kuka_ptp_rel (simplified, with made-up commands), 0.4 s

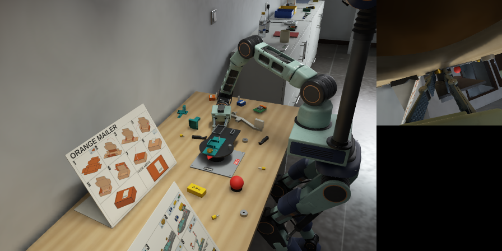R joints 22 67 -3 88 49 88 18, 440 38 21, -23 91 -34, -97 -24 1, 23. Torso joints 287. Base. Camera -34 1288 865, 39 -77 -50, -90 -43 -4

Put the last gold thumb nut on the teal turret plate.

PTP_REL {A1 1.14, A2 0.48, A3 -0.54, A4 -2.48, A5 -0.99, A6 2.05, A7 0.78}
GRIP(0.0)
